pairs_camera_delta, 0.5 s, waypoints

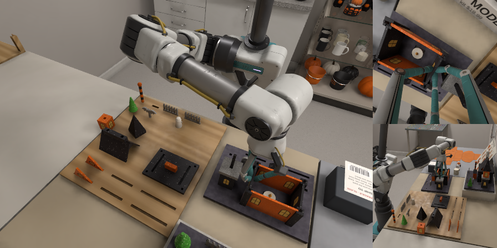R 186 151 623, 1 68 73, -91 -31 29, 1, tips 0 -10 199, 4 3 199, -5 3 199. Base. Camera 651, 1 -68 -74

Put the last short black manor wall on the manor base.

position x=+0 y=+0 z=+0 grip=+16 thumb thumb_x=+0 thumb_y=-8 thumb_z=+0 index index_x=+9 index_y=+4 index_z=+0 middle middle_x=-8 middle_y=+5 middle_z=+0 | base forward=+0 left=+0 turn_left=+0.0
